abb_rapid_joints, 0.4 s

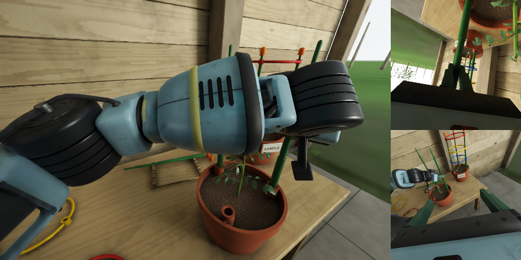R joints 80 91 53 123 -60 109 35, 235 -395 1202, 88 21 -43, 24 -97 2, 110. L joints 143 -6 -82 82 55 -73 67, 586 -193 1018, 73 -37 -57, 45 89 0, 14. Torso joints 252. Base. Head 6 26. Camera 251 9 1182, 89 9 -44, 10 -100 0
T_ROB_R: MoveAbsJ [79.9,90.7,53.4,123.2,-60.1,108.9,35.3], vmax, fine, tool0;
T_ROB_R: g_MoveTo 110.0;
T_ROB_L: MoveAbsJ [142.7,-6.1,-82.2,81.5,55.3,-73.1,67.2], vmax, fine, tool0;
T_ROB_L: g_MoveTo 14.4;
Set_torso [251.8];
Set_base [0.0,0.0,0.0];
Set_head [5.7,26.4];

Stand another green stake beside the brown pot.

T_ROB_R: MoveAbsJ [79.9,90.5,53.4,123.5,-60.1,109.0,35.5], vmax, fine, tool0;
T_ROB_L: MoveAbsJ [143.2,-6.2,-82.5,81.1,56.3,-72.9,66.9], vmax, fine, tool0;
T_ROB_L: g_MoveTo 0.0;
Set_torso [253.3];
